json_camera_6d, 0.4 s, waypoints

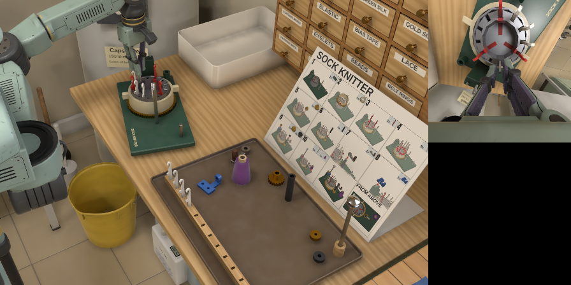R -221 -222 1538, -1 73 69, -71 48 -52, 12. Base. Camera 1016, 2 -73 -68
{"arm": {"position": [-0.221, -0.222, 1.538], "rotation": [0.702, 0.494, -0.513, -0.712, 0.475, -0.517], "gripper": 0.012}, "base": [0.000, 0.000, 0.000]}

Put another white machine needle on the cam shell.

{"arm": {"position": [-0.215, -0.251, 1.491], "rotation": [0.733, 0.472, -0.490, -0.680, 0.496, -0.540], "gripper": 0.012}, "base": [0.000, 0.000, 0.000]}
